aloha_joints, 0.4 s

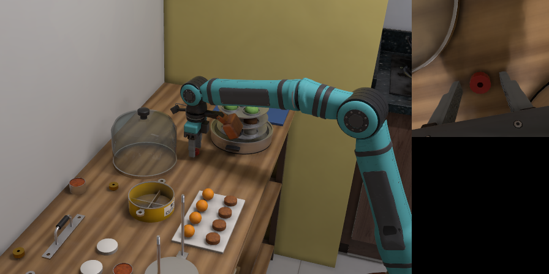R joints 28 19 84 0 77 167, 749 -367 23, 0 0 -100, -26 -97 0, 57. Camera 660 1252 1019, 3 -86 -50, -100 -5 3
[0.489, 0.324, 1.473, -0.002, 1.342, 2.917, 0.52]

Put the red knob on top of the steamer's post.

[0.490, 0.326, 1.477, -0.001, 1.336, 2.916, 0.18]
